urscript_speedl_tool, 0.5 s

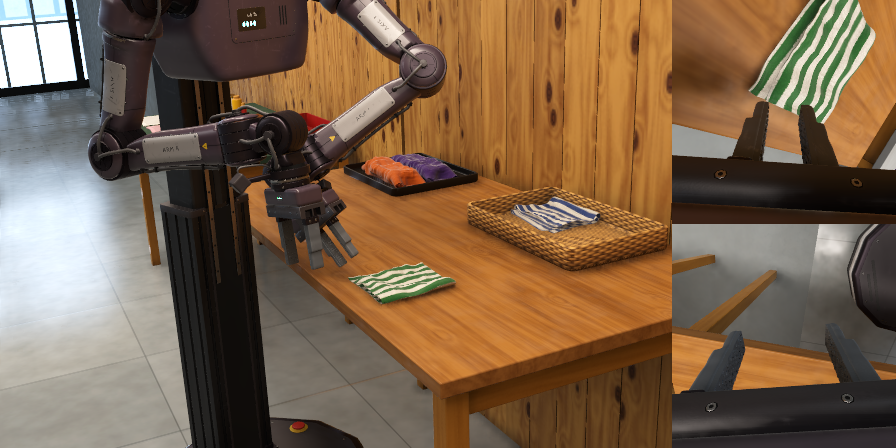R -81 451 1240, 10 98 -14, -55 17 82, 70. L -15 533 1471, 54 77 -34, 65 -64 -41, 26. Base. Camera 588, -2 30 95, 100 6 0

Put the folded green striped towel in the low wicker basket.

speedl(in_tool([-0.002, 0.001, -0.001, 0.00, 0.00, 0.00]), a=5) # right
rq_move(94) # right
speedl(in_tool([0.001, 0.052, -0.051, 0.33, 0.05, -0.07]), a=5) # left
rq_move(186) # left
set_base([0.000, 0.000, 0.000])
